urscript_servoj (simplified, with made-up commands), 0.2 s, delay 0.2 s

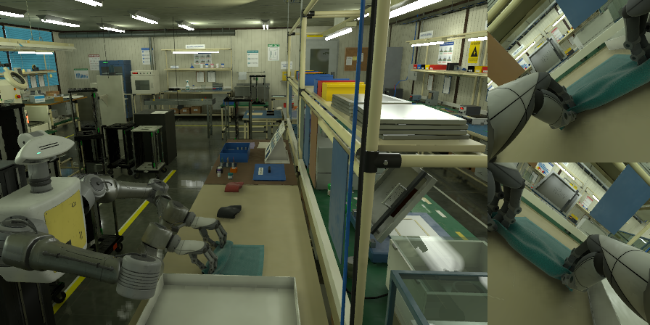R joints 80 25 -94 118 16 -100 115, 594 79 825, 41 1 -91, 91 1 41, 7, tips 17 40 133, 25 62 135, 6 63 136, -11 58 131. L joints 35 67 -57 133 2 -71 84, 606 255 824, 42 0 -91, -91 0 -42, 4, tips 17 -41 134, 25 -61 135, 7 -62 136, -11 -57 132. Torso joints 573. Base. Camera 817 -1100 1560, -7 96 -27, 100 7 -1
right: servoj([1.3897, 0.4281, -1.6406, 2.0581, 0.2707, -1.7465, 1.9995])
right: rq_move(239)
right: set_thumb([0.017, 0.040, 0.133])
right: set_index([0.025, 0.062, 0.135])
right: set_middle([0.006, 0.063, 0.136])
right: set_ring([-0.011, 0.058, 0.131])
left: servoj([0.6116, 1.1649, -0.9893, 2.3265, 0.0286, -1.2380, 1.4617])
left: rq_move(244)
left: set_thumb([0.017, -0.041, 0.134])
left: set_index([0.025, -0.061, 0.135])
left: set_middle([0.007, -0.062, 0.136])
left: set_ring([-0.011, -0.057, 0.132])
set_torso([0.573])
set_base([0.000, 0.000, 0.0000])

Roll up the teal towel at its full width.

right: servoj([1.3809, 0.4268, -1.5250, 2.1659, 0.4553, -1.8269, 1.9673])
right: rq_move(255)
right: set_thumb([0.018, 0.049, 0.131])
right: set_index([0.024, 0.055, 0.133])
right: set_middle([0.006, 0.058, 0.134])
right: set_ring([-0.011, 0.056, 0.132])
left: servoj([0.6762, 1.2439, -0.9786, 2.4658, 0.2867, -1.3491, 1.4469])
left: rq_move(255)
left: set_thumb([0.017, -0.042, 0.134])
left: set_index([0.025, -0.059, 0.134])
left: set_middle([0.006, -0.058, 0.134])
left: set_ring([-0.011, -0.056, 0.132])
set_base([0.000, 0.000, -0.0002])
